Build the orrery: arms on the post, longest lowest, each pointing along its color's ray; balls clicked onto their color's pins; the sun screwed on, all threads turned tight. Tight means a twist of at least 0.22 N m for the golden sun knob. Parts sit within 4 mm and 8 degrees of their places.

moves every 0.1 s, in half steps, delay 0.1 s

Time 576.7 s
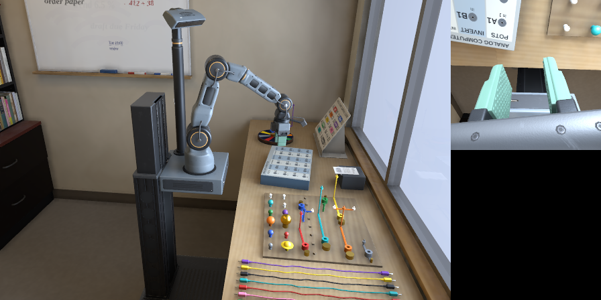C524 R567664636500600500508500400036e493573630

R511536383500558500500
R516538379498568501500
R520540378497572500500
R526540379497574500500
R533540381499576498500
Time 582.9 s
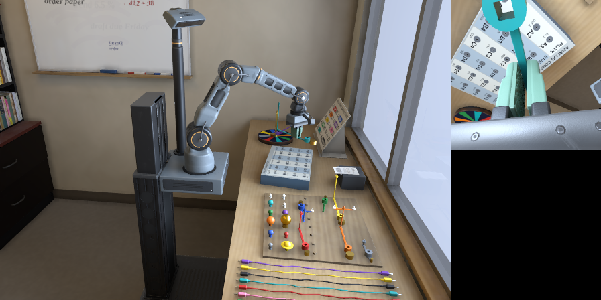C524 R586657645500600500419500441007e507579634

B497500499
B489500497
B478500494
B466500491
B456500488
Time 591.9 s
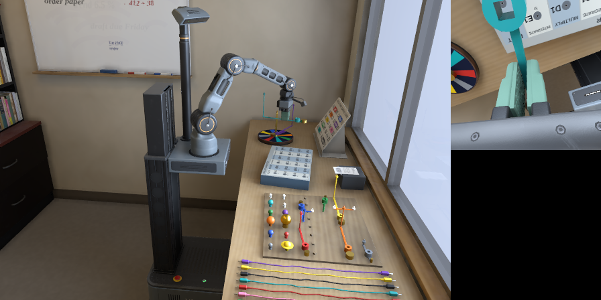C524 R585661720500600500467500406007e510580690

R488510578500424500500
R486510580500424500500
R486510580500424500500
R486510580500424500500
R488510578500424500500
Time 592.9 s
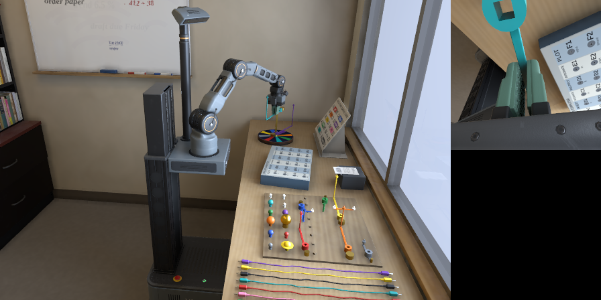C524 R577667763500600499589499454007e515589709

R486512585501426502500
R486510588503440500500
R487510584502458499500
R489508567502476499500
R492506543501490502500
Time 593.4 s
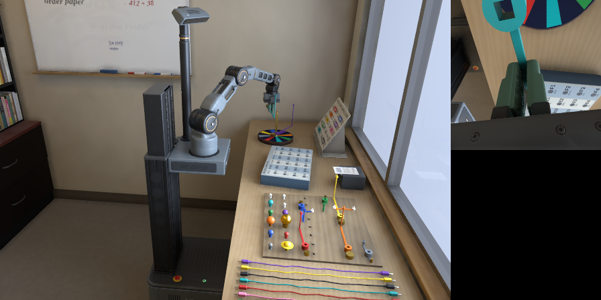C524 R573670785500600499600500507007e517601722

R497500521
hold
R500500500502500499500
R499500498
hold
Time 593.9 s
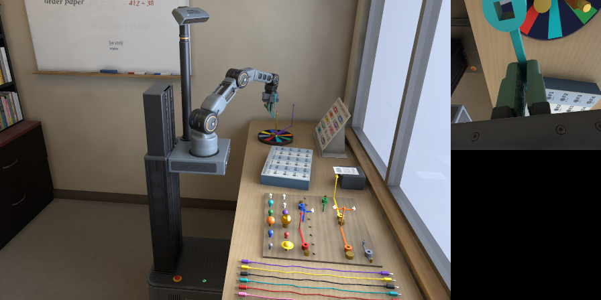C524 R573671789500600500600500509007e518605726

R503498500
R519498494
R538498492501500502500
R556500486
R564502485
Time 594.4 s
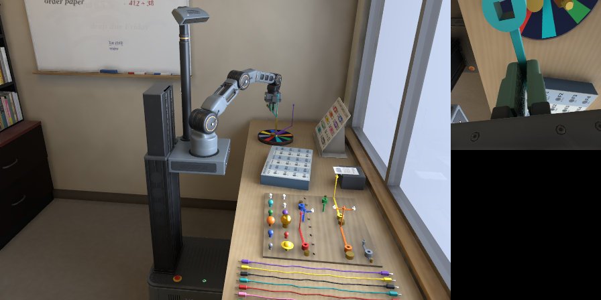C524 R578670788500600500600500509007e520607726

R555510488
R538518492
R519524497
R506526500
R500524500
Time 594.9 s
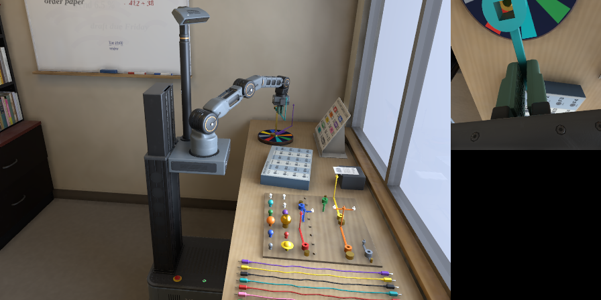C524 R588675786500600500600500509007e528619727

R500518500
R500510500
R500508500
R500506500
R500508500
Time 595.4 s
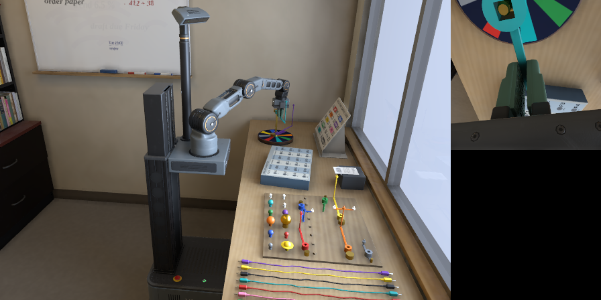C524 R588679786500600500600500509007e528620727

R500508500
R500506500
R500502500
hold
hold
R500514500
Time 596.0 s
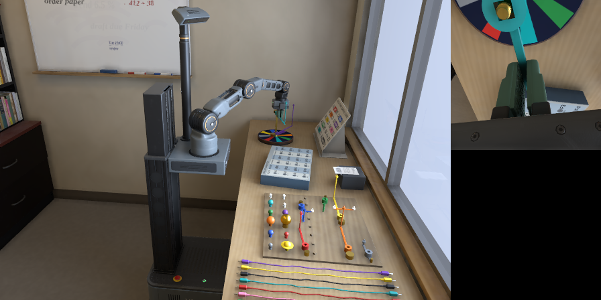C524 R588681786500600500600500509007e528620727

R500532500
R500556500
R500572500
R500584500
R500586500
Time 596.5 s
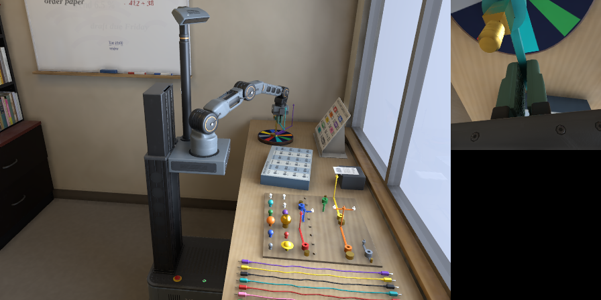C524 R588692786500600500600500509007e529624728

R500574500
R501554502
R500536500
R502522499
R502510499
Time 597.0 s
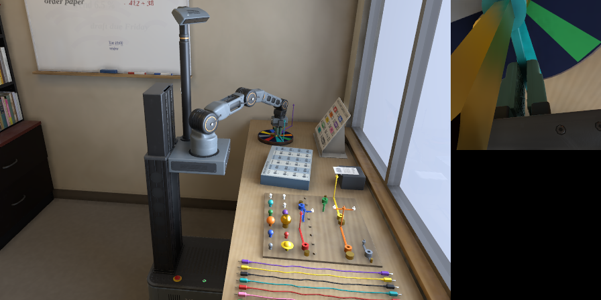C524 R588709786500600500600500509007e531632730

hold
hold
R500500500500500500513
hold
hold
hold
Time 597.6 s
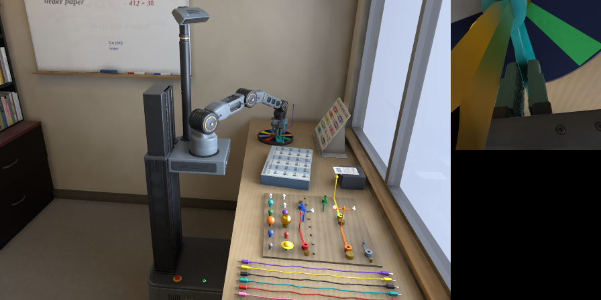C524 R588711786500600500600500510013e531633730

hold
hold
R500490500
R500476500
R500450500
R499424498
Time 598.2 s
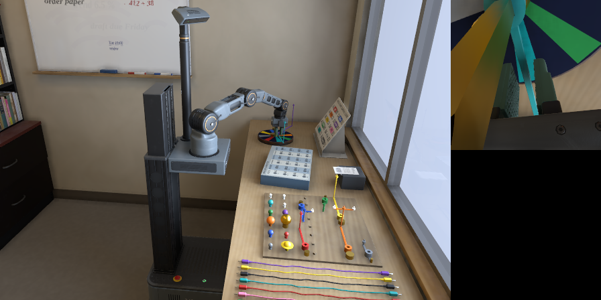C524 R588708786500600500600500509020e531632730

R499400490500500500524
R501384476
R502384453498500501500
R503400426497498500500
R505428401494498500500
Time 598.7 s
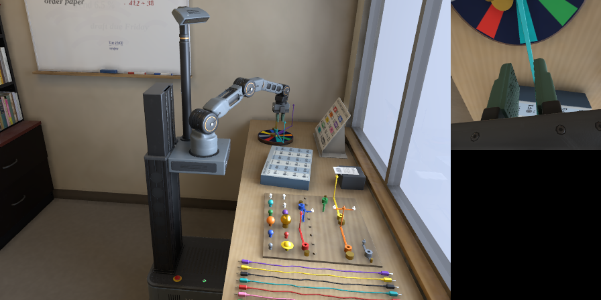C524 R589682781500600500600500509020e527615724

R506448380492498496500
R505472370489496496500
R507488366486494496500
R508502364485494494500
R507512363483494496500
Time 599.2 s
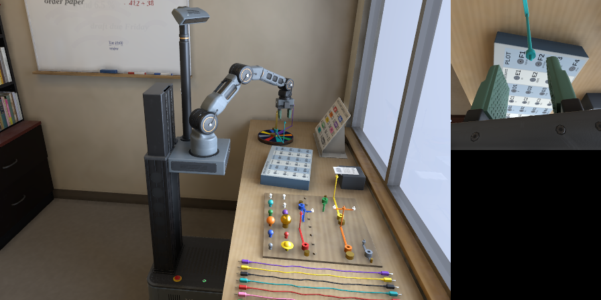C524 R590670750503600493599498513044e522594708

R508516364483494496500
R511520365482494494500
R511522365482494494500
R513522363482494494500
R514522365482494494500
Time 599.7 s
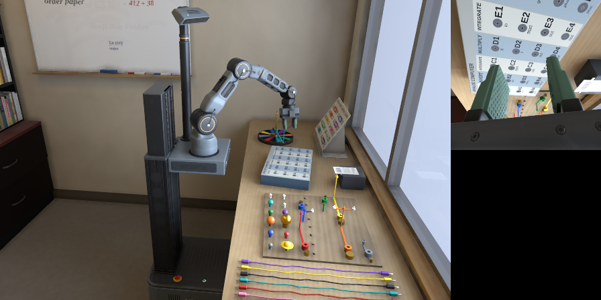C524 R593674714508597479598496519044e519586695

R517522365483494496500
R520522365483494496500
R521520367482494494500
R523522366482494494500
R527520367483494496500
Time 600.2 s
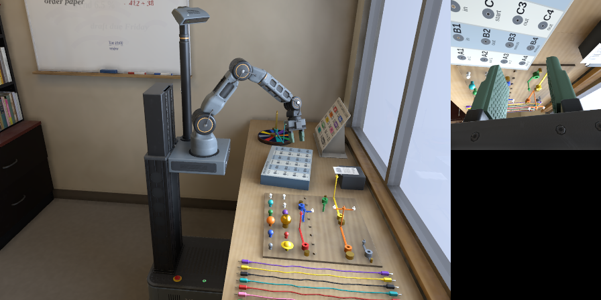C524 R597679678514593465597495525044e521585684

R530522365482494497500
R529522368481494496500
R531522366481494496500
R534520367482494494500
R535520368483494496500
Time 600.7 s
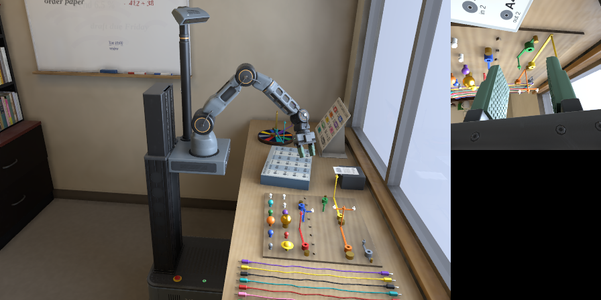C524 R604685643519586452595496531044e527590672

R536520370482494497500
R538520368481496496500
R539522373483496496500
R539526373485494497500
R539530370485494497500
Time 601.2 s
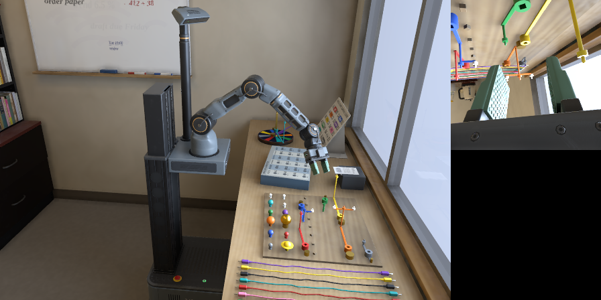C524 R614690609524577441594498535044e535602658

R536534372487496498500
R537540377490498498500
R533550388493498498500
R528558406
R519556436
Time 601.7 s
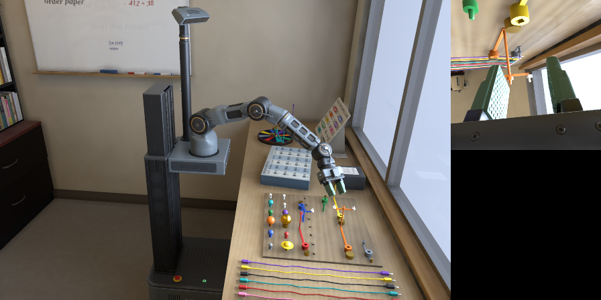C524 R623699577527571435592500538044e542625643

R511550467
R505534488
R502516496499500498500
hold
hold
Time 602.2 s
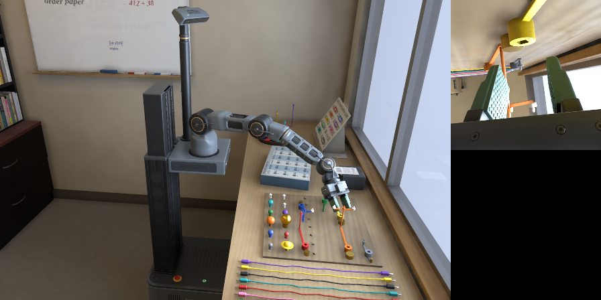C524 R626709568527570434592500538044e543641638

hold
R500502500
R500512503
R501526504
R504538505
R503536503
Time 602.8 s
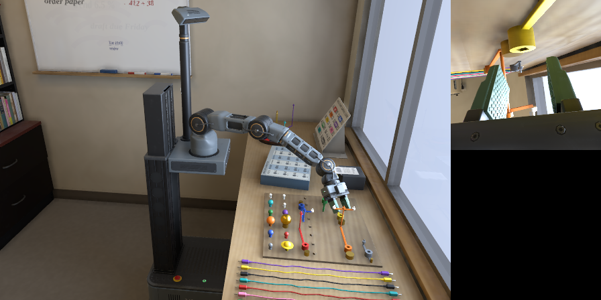C524 R626712568528570434592500538044e544643639

R501528502
R500512500
hold
hold
R500500500500498500460
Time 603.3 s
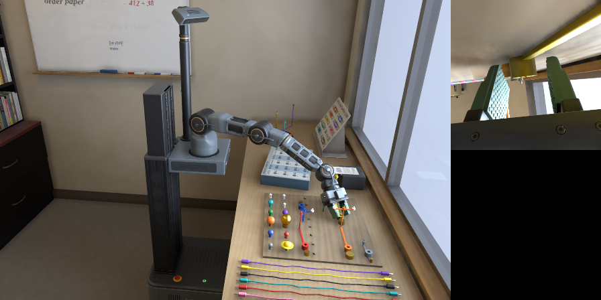C524 R626718568528570434592500538044e544649639

R500500500500498500460
R499500498500500500460
hold
R500500500500500500464
hold
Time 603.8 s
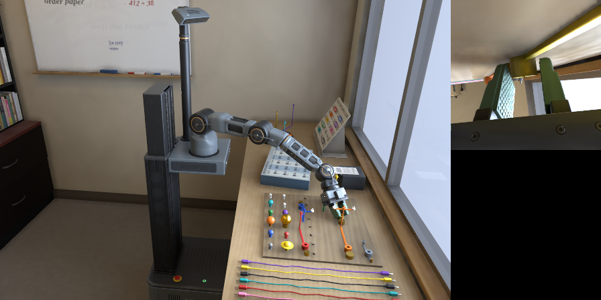C524 R626718568528570434592500539026e544649639

hold
hold
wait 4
R500484500
R500468503
R499456508
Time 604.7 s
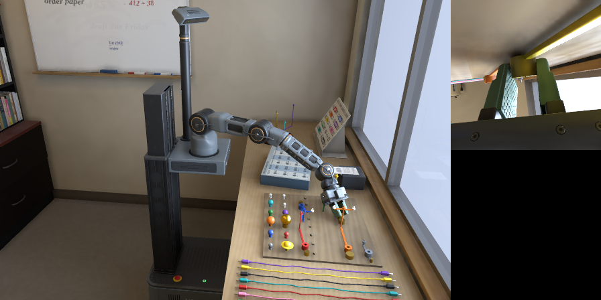C524 R626716568528570434592500539025e544648639

R498456523
R499456551
R499456582
R497458608
R496464622
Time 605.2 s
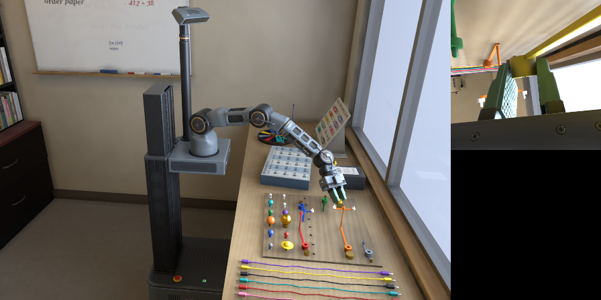C524 R626704582528570434592500539025e544630644

R495468627
R496470632
R496472632
R495476627
R496476629
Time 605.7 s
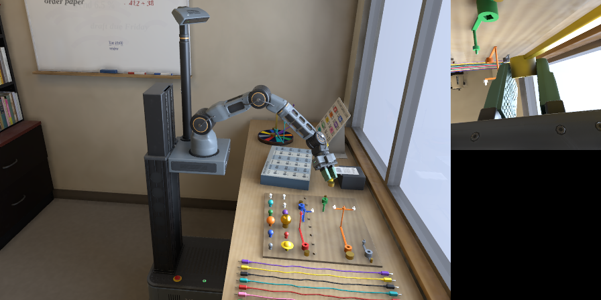C524 R624696615528570434592500539025e543612661

R496476629
R495476633
R493478631501498502500
R494478629501494502500
R491478628503488503500
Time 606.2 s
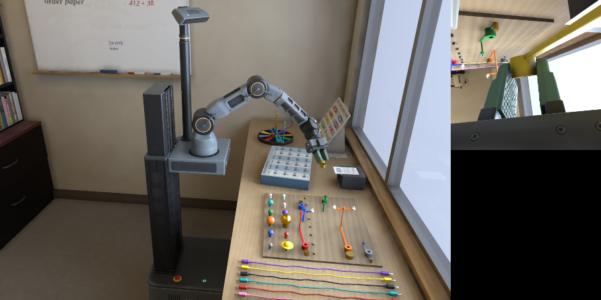C524 R623690650529570435592500540025e540605678

R489476632505482503500
R489478632507476505500
R489478630507474505500
R488478631507472505500
R483478632505470503500
